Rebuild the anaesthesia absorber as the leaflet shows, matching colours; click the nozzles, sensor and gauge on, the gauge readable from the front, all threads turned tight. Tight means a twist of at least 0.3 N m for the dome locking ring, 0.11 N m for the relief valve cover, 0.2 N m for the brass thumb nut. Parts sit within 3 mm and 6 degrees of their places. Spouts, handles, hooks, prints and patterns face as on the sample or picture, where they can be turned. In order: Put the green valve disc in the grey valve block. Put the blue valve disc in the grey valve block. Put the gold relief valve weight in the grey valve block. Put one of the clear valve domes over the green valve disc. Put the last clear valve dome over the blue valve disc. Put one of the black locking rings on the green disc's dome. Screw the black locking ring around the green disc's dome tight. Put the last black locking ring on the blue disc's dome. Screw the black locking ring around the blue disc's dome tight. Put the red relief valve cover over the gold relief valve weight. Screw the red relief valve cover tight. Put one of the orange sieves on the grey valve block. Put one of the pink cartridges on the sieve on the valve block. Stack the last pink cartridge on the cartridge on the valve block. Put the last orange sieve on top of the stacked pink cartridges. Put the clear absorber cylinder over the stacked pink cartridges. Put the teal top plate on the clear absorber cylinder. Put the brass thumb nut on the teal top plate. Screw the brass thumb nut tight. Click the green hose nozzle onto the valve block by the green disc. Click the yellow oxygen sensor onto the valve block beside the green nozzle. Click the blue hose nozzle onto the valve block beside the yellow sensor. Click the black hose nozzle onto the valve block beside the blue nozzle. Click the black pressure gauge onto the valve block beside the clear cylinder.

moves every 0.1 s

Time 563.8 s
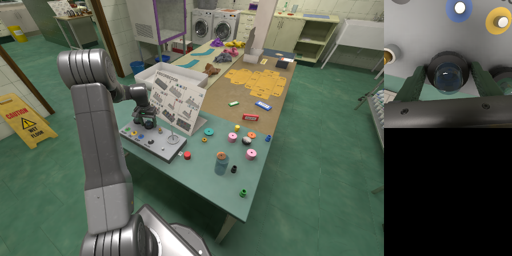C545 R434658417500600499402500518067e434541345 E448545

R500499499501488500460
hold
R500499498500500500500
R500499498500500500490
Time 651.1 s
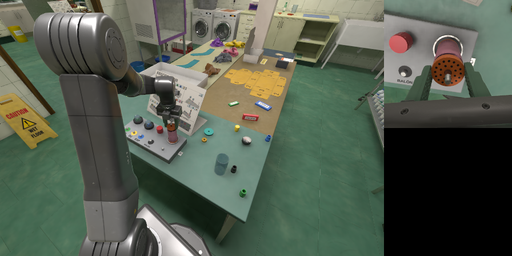C545 R472636393500600500596500472046e454520322 E448545

hold
R500501499
hold
hold
R500499499500500500516
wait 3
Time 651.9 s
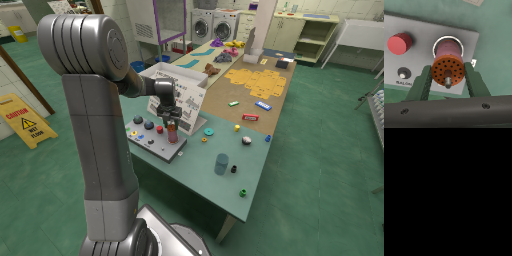C545 R472638393500600500596500472046e454521323 E448545

hold
hold
R500498499500500500513
R501491498
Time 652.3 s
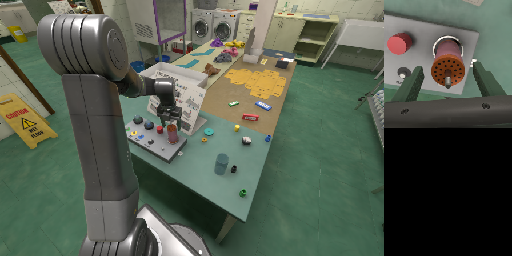C545 R472638393500600500596500472072e454521323 E448545

R503482497
R509471493
R517465487500499500500
R528471479
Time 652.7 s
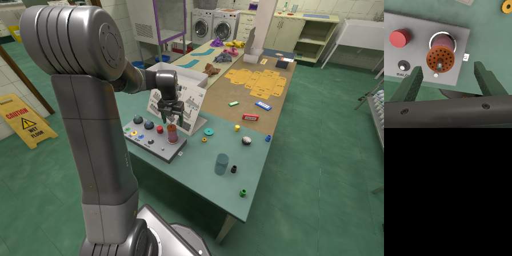C545 R476627390500600500596500472075e455517316 E448545

R537483473
R542497470
R543507469500499499500
R543513470
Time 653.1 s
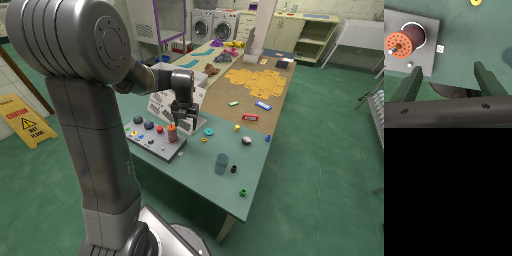C545 R493625378500600500596500473075e461514308 E448545

R543514470
R543514469
R542514469500499500500
R542515470
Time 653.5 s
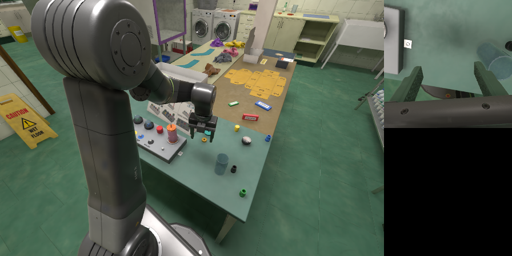C545 R511631365500600501597501474075e469514307 E448545

R542515471
R540514472499499499500
R535514474
R525514481
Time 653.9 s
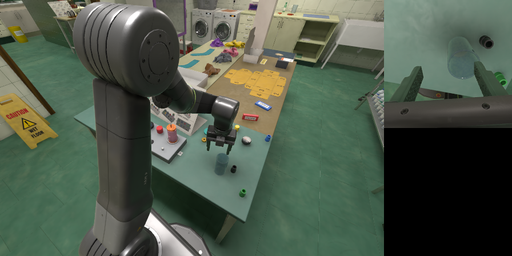C545 R527637355499600500597500475075e478516307 E448545

R515512489
R506507495
R502502498
hold
